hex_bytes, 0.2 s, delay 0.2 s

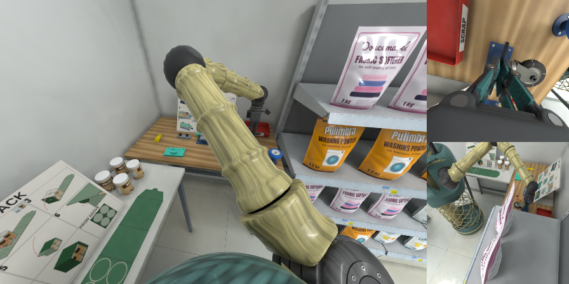R 243 493 747, 0 100 0, -20 0 -98, 6. Base. Head -30 38. Camera 602, 0 62 79, 100 0 0

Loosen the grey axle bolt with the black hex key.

8098176F57FE7F781DF37800800800800800
